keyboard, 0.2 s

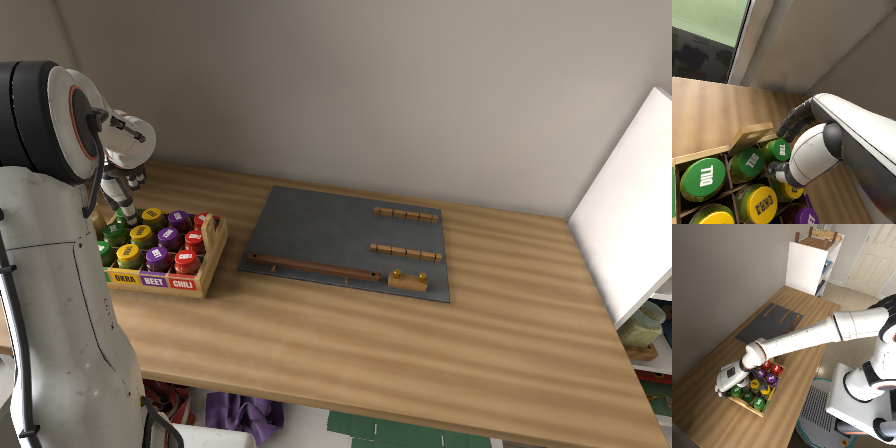R -463 644 720, -1 100 1, -66 -2 75, 52, tips 22 28 177, 34 102 179, 9 102 178, -14 59 83, -31 58 75. Base. Camera 743, 5 67 74, 100 -7 0

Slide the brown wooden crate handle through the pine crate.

> x1 thumb 0 4 0 index 0 0 -1 middle 0 -1 -1 ring 0 -2 6 little 0 -1 4
